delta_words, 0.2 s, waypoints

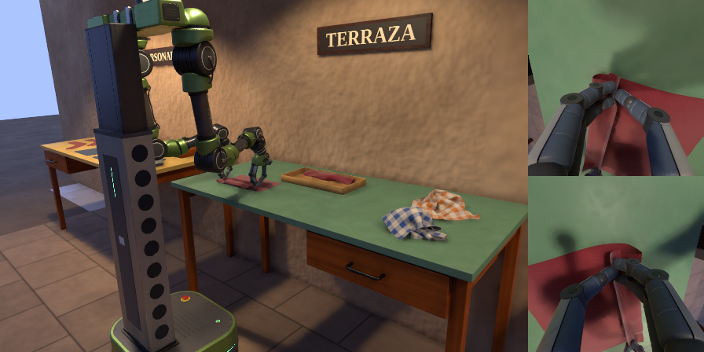R -55 521 1792, -19 97 -15, -74 -25 -63, 0, tips 0 -7 145, 12 4 146, -12 4 147. L -229 526 1965, -15 97 -19, 59 24 77, 0, tips 0 7 146, 12 -8 147, -12 -8 148. Base. Camera 1355, -1 26 96, 100 4 0

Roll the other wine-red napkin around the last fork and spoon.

R right 2 down 1 near 1 tipaway 0 open 1t500520489i500486493m500484492 L down 1 away 2 tipaway 0t500479489i500517493m500517492 B500500500
